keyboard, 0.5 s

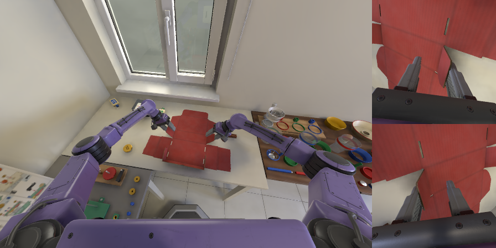R 158 661 427, -52 85 11, -83 -53 18, 46. L -103 662 480, 51 85 -11, -83 52 18, 46. Base. Head 0 52. Camera 725, 0 78 62, 100 0 0

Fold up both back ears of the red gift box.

R> a59 f13 w13 x1 L> d59 f12 s12 x1
